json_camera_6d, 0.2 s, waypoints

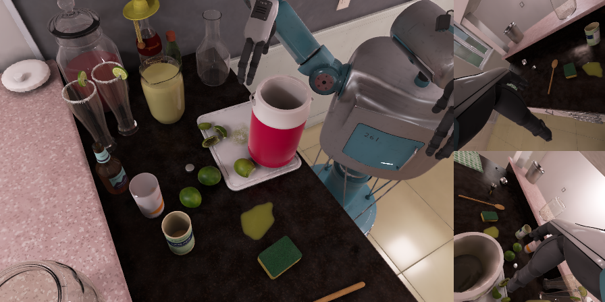R 67 -198 707, -4 59 81, -41 73 -55, 96, tips 15 -12 123, 21 106 124, 4 106 125. L 401 -43 595, -1 58 81, 40 -74 54, 96, tips 15 12 123, 21 -106 124, 4 -106 125. Camera 808, 2 -58 -81
{"right": {"position": [0.067, -0.198, 0.707], "rotation": [0.913, 0.350, -0.211, -0.407, 0.729, -0.550], "gripper": 0.096, "thumb": [0.015, -0.012, 0.123], "index": [0.021, 0.106, 0.124], "middle": [0.004, 0.106, 0.125]}, "left": {"position": [0.401, -0.043, 0.595], "rotation": [-0.915, -0.333, 0.227, 0.403, -0.741, 0.538], "gripper": 0.096, "thumb": [0.015, 0.012, 0.123], "index": [0.021, -0.106, 0.124], "middle": [0.004, -0.106, 0.125]}}

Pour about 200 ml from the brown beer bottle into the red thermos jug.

{"right": {"position": [0.044, -0.198, 0.707], "rotation": [0.898, 0.401, -0.183, -0.428, 0.692, -0.581], "gripper": 0.096, "thumb": [0.015, -0.012, 0.123], "index": [0.021, 0.106, 0.124], "middle": [0.004, 0.106, 0.125]}, "left": {"position": [0.401, -0.042, 0.596], "rotation": [-0.915, -0.333, 0.228, 0.403, -0.741, 0.538], "gripper": 0.096, "thumb": [0.015, 0.012, 0.123], "index": [0.021, -0.106, 0.124], "middle": [0.004, -0.106, 0.125]}}
